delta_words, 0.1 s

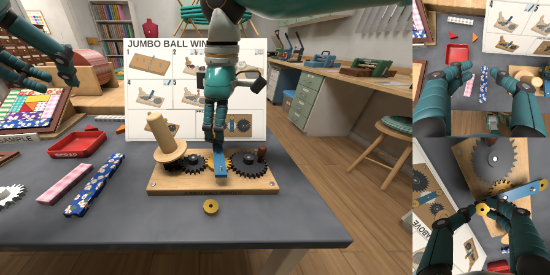R 27 178 298, 0 100 0, -30 0 -95, 16, tips 0 -17 146, 12 16 146, -12 16 146. L -245 47 252, -1 81 59, 100 -1 2, 31, tips 0 24 145, 12 -24 147, -12 -24 147. Base. Head 0 32. Camera 252, 0 53 85, 100 0 0

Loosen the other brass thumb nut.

R down 1 near 1 ccw 30 tipright 1 close 15t500509496i500491497m500492498 L right 0 open 1t500500500i500500500m500500500 B500500500
